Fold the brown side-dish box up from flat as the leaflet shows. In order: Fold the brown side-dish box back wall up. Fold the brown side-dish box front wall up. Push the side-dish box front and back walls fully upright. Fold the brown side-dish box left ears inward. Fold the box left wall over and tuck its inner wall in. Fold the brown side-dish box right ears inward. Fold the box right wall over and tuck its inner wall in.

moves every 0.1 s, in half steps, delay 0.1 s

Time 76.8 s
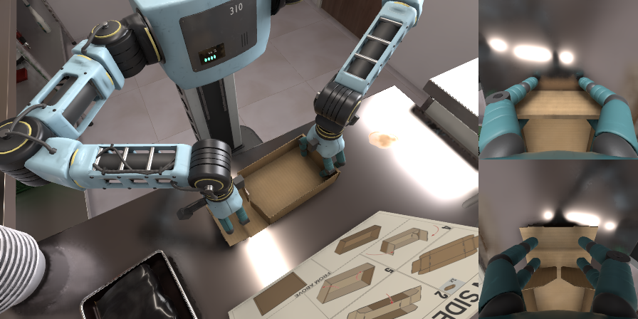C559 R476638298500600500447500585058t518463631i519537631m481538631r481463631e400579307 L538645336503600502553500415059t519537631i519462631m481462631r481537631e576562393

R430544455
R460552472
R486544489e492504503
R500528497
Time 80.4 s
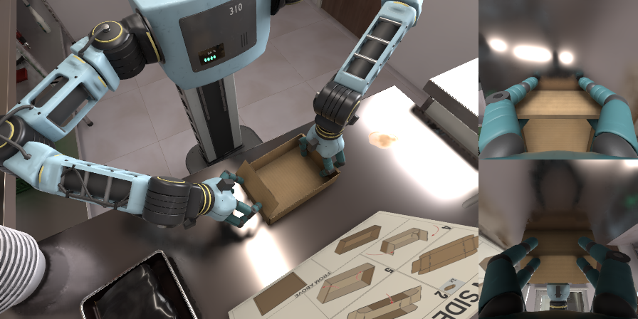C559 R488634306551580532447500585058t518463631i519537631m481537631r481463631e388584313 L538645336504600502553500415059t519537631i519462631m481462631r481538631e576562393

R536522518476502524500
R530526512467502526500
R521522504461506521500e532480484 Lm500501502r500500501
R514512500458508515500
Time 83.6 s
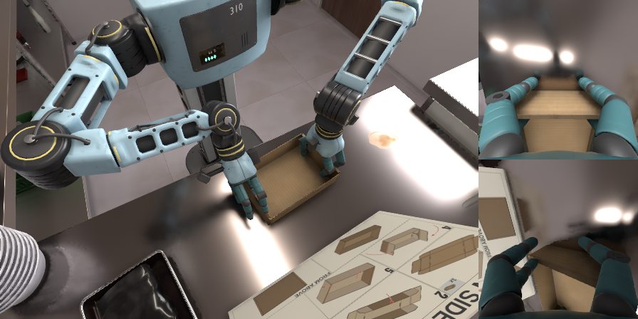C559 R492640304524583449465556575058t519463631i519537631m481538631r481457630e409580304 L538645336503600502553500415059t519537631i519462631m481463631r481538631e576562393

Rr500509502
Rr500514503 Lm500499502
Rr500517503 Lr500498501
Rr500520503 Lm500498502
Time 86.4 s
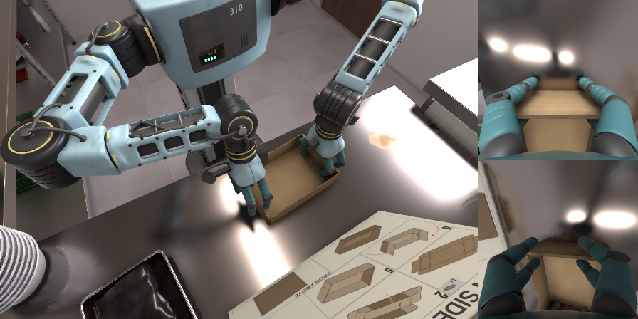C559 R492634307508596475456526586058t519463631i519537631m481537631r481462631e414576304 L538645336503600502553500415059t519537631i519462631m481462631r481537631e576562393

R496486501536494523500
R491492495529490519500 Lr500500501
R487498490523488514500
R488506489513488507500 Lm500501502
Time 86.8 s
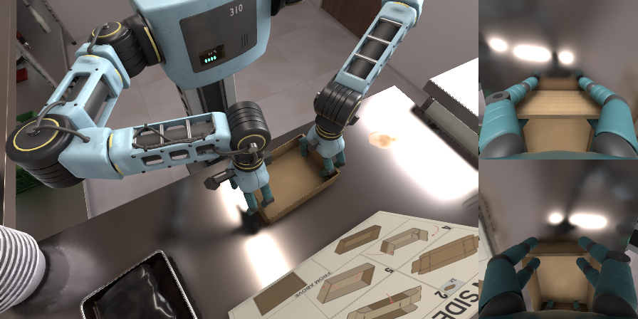C559 R491632307496600492451505587058t519463631i519537631m481537631r481462631e417575303 L538645336503600502553500415059t519537631i519462631m481462631r481537631e576562393

R493514493
R497518494
R500522497
R500522497499500501500m500501500 Lm500501502r500500501
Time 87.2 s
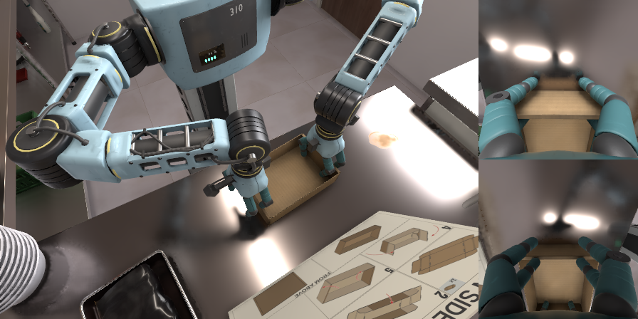C559 R490632306495600497447500585058t519463631i519537631m481537631r481462631e417575303 L538645336503600502553500415059t519537631i519462631m481462631r481538631e576562393

hold
R499522496m500501501
hold
Rm500501502
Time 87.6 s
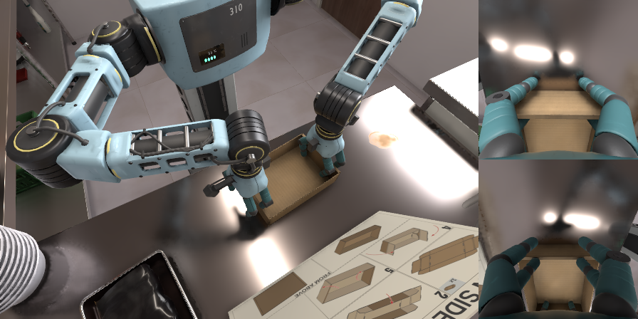C559 R490633307496600497447500585058t519463631i519537631m481537630r481462631e417576303 L538645336503600502553500415059t519537631i519462631m481463631r481538631e576562393

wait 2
R499498496t500488500i500512500m500515502r500488501 L497510497
R497474497t500476500i500524500m500530500r500472500 L494486494m500499501
R489438497499500501500t500474500i500527500m500539497r500463497 L493462493
R475402500500500497500m500531494r500477498e470458508 L493438496r500499501
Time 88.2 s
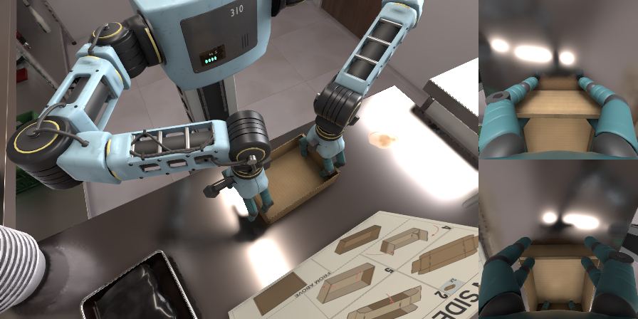C559 R490631306494600497447499585088t519447632i519551632m481553633r481447632e416576303 L538645336504600504553501415059t519537631i519462631m481462632r481537631e576562393

R449384507503500494500t500492499m500509498r500492499 L493420502m500500499
R431386508504500493500m500497501r500502501 L497412509r500500499
R429406507504500493500m500493503r500504501 L506400517499500501500
R438430504 L519386529499500504500
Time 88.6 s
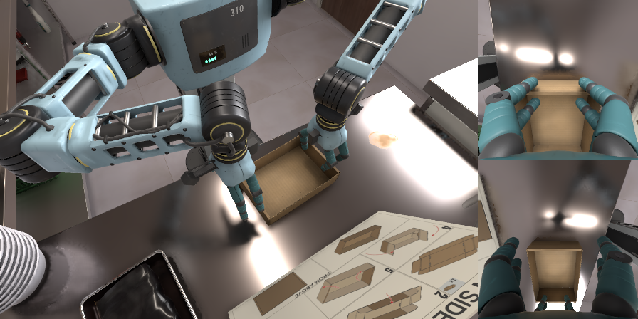C559 R483615306498600498447500585112t519434631i519566631m481570630r481432631e410570305 L537633336506600503553500415059t519537631i519462631m481462632r481537632e575557394

R459456502503500497500 L535380553497500506500
L547384573496500507500
L548402577496500507500e537478603
R497498503 L541424567497500509500e529486589
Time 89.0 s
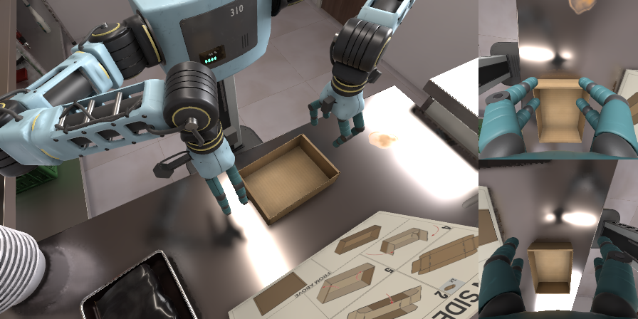C559 R476608306500600500447500585112t519434631i519566631m481567631r481434631e402568307 L542615343503600501553500415059t519537631i519462631m481462631r481537631e579551405

L526454545e517494555
L513476524
hold
hold
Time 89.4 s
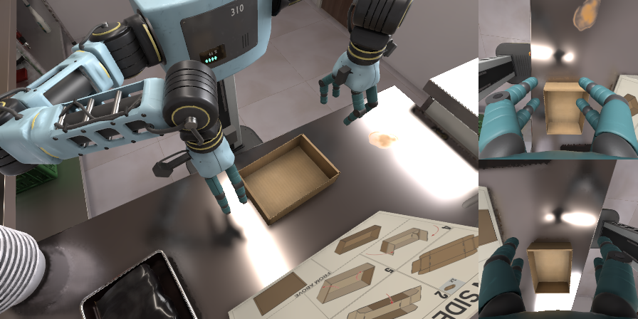C559 R476607306500600500447500585112t519434631i519566631m481566631r481434631e401568307 L546608350500600500553500415059t519537631i519462631m481462631r481537631e583550416

hold
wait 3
R499500504 L500498506
R497498506 L500498508
hold
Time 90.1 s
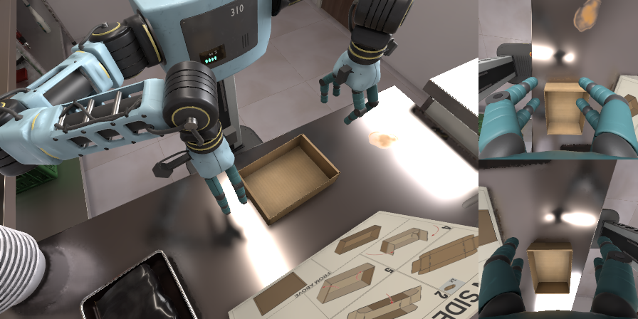C559 R476608306500600500447500585112t519434631i519566631m481566631r481434631e401568307 L547607350499600501553501415059t519537631i519462631m481462631r481537631e583550417

L499498507
hold
hold
L499500501
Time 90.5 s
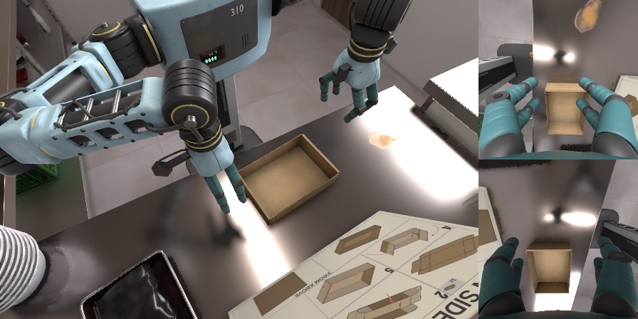C559 R476607307500600500447500585112t519434631i519566631m481566631r481434631e401568307 L546607351500600501553501415059t519537631i519462631m481462631r481537631e583550417

hold
hold
hold
hold
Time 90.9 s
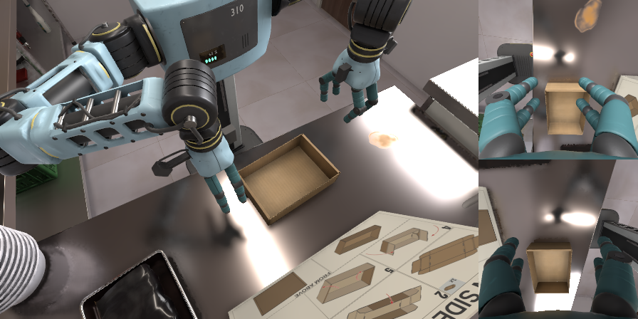C559 R476607307500600500447500585112t519434631i519566631m481566631r481434631e401568307 L546607351500600501553501415059t519537631i519462631m481462631r481537631e583550417

hold
hold
hold
hold
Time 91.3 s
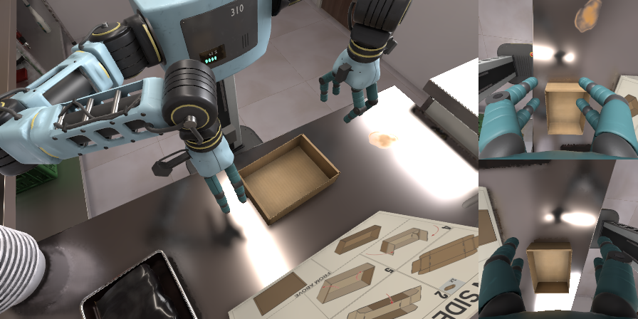C559 R476607307500600500447500585112t519434631i519566631m481566631r481434631e401568307 L546607351500600501553501415059t519537631i519462631m481462631r481537631e583550417

done
